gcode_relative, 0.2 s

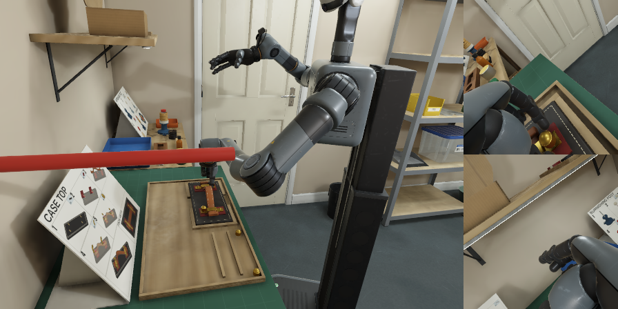R 461 -119 1329, 35 85 -40, 91 -40 -5, 96, tips 17 -13 122, 29 106 123, 6 107 125, -18 107 121. L 475 2 867, 0 1 -100, -31 95 1, 15, tips 17 -25 123, 26 -69 125, 6 -44 71, -13 -42 62. Base. Camera 218 1036 1440, 15 -91 -38, -98 -19 5

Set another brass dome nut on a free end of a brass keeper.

T2 G91 G1 X0.0 Y0.1 Z1.2 A0.0 B0.0 C0.0 S15.5
T2 M100 (middle) 0.0 0.0 1.2
T2 M100 (ring) 0.1 0.7 2.9
